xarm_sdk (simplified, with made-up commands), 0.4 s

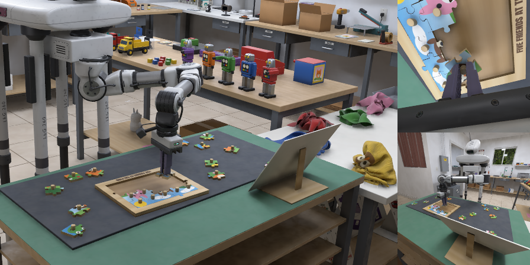R 707 -114 74, 0 1 -100, -96 27 1, 10. Base. Camera 1732 -1289 750, -57 75 -33, 78 62 5
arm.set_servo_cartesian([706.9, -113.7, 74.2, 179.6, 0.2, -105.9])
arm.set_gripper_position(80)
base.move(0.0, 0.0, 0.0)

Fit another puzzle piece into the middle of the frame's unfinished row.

arm.set_servo_cartesian([711.1, -158.5, 65.1, 180.0, 0.0, -125.5])
arm.set_gripper_position(0)
